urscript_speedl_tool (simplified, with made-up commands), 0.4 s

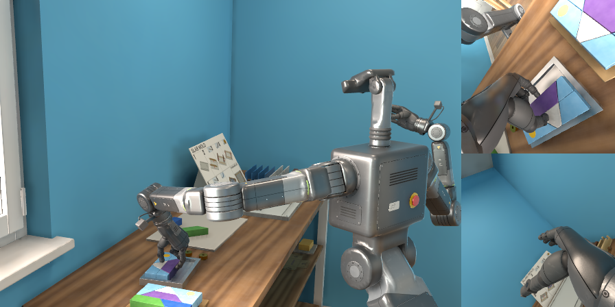R 596 275 2096, -100 -8 0, 3 -29 96, 96, tips 15 -12 123, 21 106 124, 4 106 125, -13 107 122, -28 104 102. L -173 691 1574, -22 93 30, -93 -29 22, 23, tips 15 -22 124, 16 -75 126, 7 -45 63, -10 -43 56, -22 -42 51. Base. Camera 736, 0 21 98, 100 -2 0

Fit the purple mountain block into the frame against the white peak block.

right: speedl(in_tool([0.000, 0.000, 0.001, 0.00, 0.00, 0.00]), a=5)
right: rq_move(0)
right: set_thumb([0.000, 0.000, 0.000])
right: set_index([0.000, 0.000, 0.000])
right: set_middle([0.000, 0.000, 0.000])
right: set_ring([0.000, 0.000, 0.000])
right: set_little([0.000, 0.000, 0.000])
left: speedl(in_tool([-0.026, 0.016, -0.034, -0.01, 0.06, -0.10]), a=5)
left: rq_move(174)
left: set_thumb([0.000, 0.011, 0.000])
left: set_index([-0.001, -0.014, -0.002])
left: set_middle([0.000, 0.004, 0.019])
left: set_ring([0.000, 0.004, 0.013])
left: set_little([0.001, 0.005, 0.013])
set_base([0.000, 0.000, 0.000])
